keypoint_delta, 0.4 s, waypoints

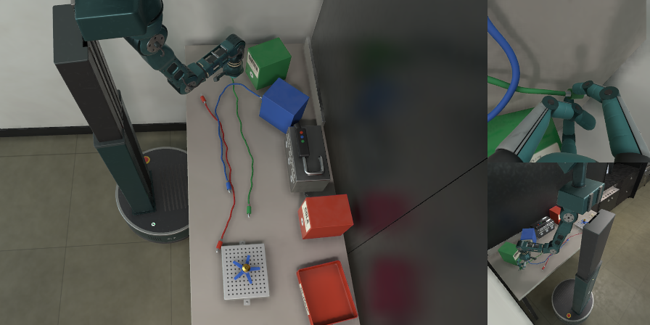R 35 1473 1137, -11 85 52, -16 -53 84, 25, tips 0 29 106, 13 8 150, -15 8 150. Base. Camera 2377, 6 91 42, 100 -7 0

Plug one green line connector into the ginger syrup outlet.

R485499492522490518543505494t500500500i484490490m517490490 B500500500
